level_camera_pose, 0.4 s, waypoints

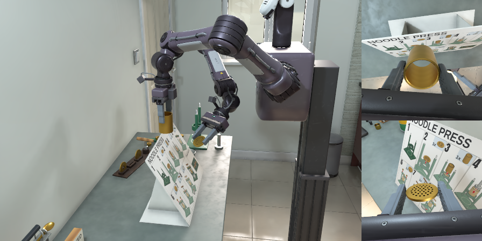R 62 556 1245, -65 54 -53, -63 0 77, 54. L -71 436 1189, 1 100 1, 38 -1 93, 54. Base. Camera 809, -1 36 93, 100 3 0
R515639561435554447437500577054 L482609547501600501538499593054 B500500500

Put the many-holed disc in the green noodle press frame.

R516639563435553446437500577044 L482608549501600500538499593044 B500454378
